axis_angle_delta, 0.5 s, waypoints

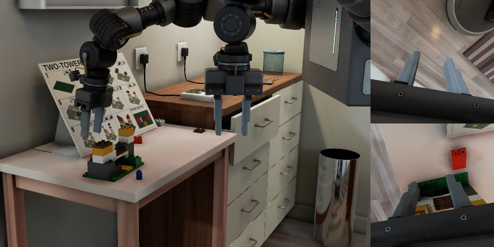R 704 -146 104, 13 -7 -99, -44 -90 0, 48. L 370 192 196, 0 0 -100, -100 2 0, 41. Base. Camera 500 1151 441, -4 -97 -24, -100 4 1

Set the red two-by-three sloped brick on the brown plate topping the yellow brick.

right position: -1.4 -6.6 -5.0; rotation: 0.02 -0.46 -0.89 1.2
left position: 0.0 0.0 0.1; rotation: 0.06 -0.79 -0.61 0.3
base: 0.0 0.0 0.0
